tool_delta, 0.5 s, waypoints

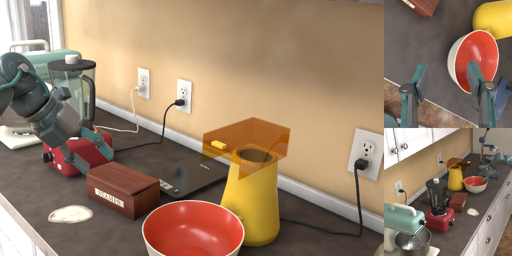R -184 332 682, 54 79 30, 83 -56 -4, 50. Camera 555, 1 35 94, 100 -4 0

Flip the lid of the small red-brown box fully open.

R531437522480524463490
